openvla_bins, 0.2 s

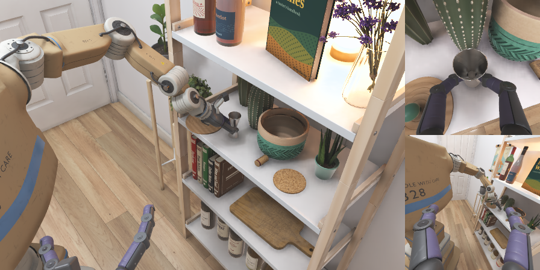R -146 132 498, -22 -51 83, 96 -28 9, 126, tips 0 -74 146, 0 74 147. L 106 -28 1222, 66 32 68, 42 59 -69, 13, tips 0 14 145, 0 -16 146. Camera 826, -1 -75 -66

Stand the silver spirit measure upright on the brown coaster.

128 128 128 128 128 128 255 128 128 128 128 128 128 130 125 112 128 128 128 1 128 128 128 128 128 128
